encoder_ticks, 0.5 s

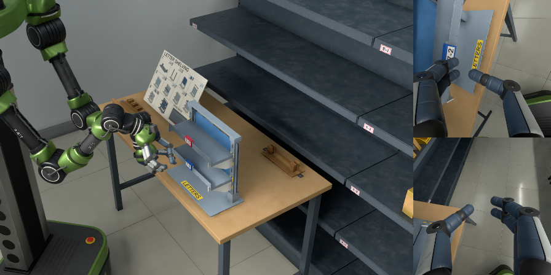R joints 0 25 116 15 -82 107, 703 -248 379, 66 -38 -65, -50 -86 0, 29, tips 0 -23 145, 12 23 146, -12 22 147. L joints -28 23 90 12 -99 75, 626 -28 166, 56 20 -80, -48 -71 -52, 18, tips 0 -13 132, 12 -48 147, -12 -47 147. Torso joints 617. Base. Camera 1105 -1548 1421, -16 81 -57, 98 20 0
2050,2328,3369,2224,1117,3269,29,0,-23,145,12,23,146,-12,22,147,1726,2314,3076,2185,926,2904,18,0,-13,132,12,-48,147,-12,-47,147,617,0,0,2048

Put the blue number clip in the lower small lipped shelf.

2050,2328,3368,2225,1118,3269,29,0,-23,145,12,23,146,-12,22,147,1602,2210,3228,2152,898,3026,18,0,-12,132,12,-47,148,-12,-47,147,617,0,0,2048
